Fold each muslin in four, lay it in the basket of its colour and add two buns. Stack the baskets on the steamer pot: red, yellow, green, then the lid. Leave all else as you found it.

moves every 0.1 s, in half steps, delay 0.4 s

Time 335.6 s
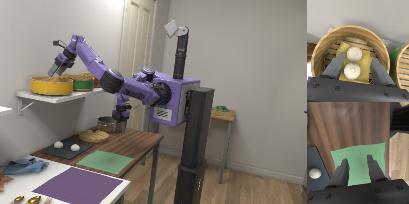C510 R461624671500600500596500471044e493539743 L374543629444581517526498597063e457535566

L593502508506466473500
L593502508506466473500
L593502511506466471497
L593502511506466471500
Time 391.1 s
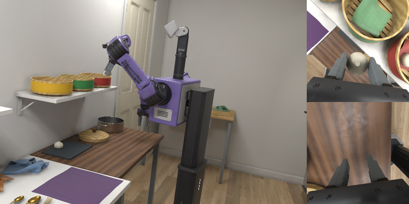C510 R495637764500600500595500470044e561545799 L429540685460591489471499596050e455502609

L412530501
L436544498498494507500
L463558495e472536496
L478562493
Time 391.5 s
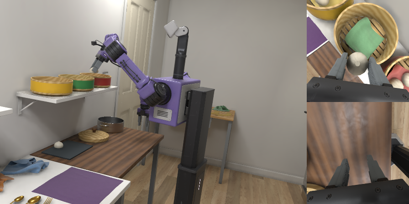C510 R494637764500600500595500470044e561545799 L409538686456588480459500591050e452504616

L489554494
L493542495
L497524500
L500512500
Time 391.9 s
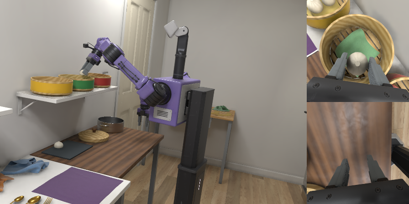C510 R494637764500600500595500470044e561545799 L396545686454585475453500588050e448509621

hold
hold
hold
L500506500501500499500
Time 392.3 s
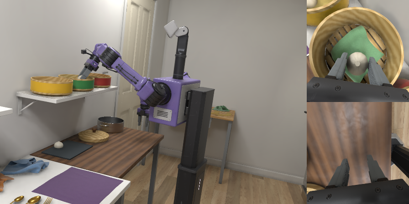C510 R494637764500600500595500470044e561545799 L394553685453585475454500589050e446513619

L500512500
L501524501502500496500
L503530500502500496500
L503530500502500496500
L500524500502500496500
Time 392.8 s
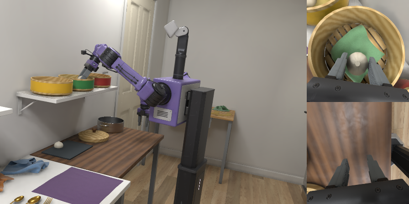C510 R494637764500600500595500470044e561545799 L394554685453585476454500589050e446513619

L500512500
hold
hold
L501500501500500500510
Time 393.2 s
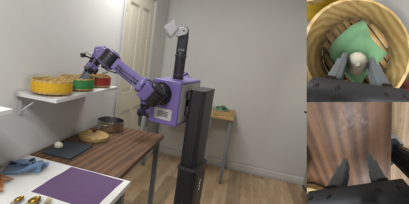C510 R494637764500600500595500470044e561545799 L394558685455586477454500589050e445514618

L500500500500500500507
L500500500
hold
L501498499500500500507
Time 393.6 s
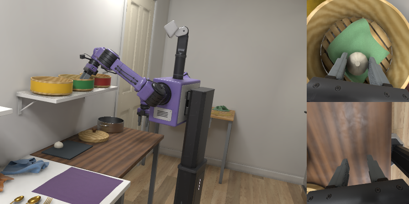C510 R494637764500600500595500470044e561545799 L394560685456587477454500589050e444515618

hold
L500496500501500501508
hold
L500496500
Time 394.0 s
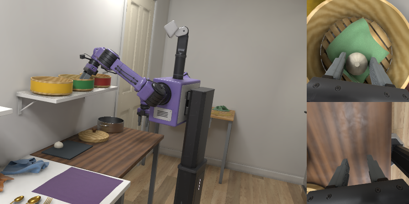C510 R494637764500600500595500470044e561545799 L394560685457587477454500589057e444515618

hold
hold
hold
L504486502e500500503
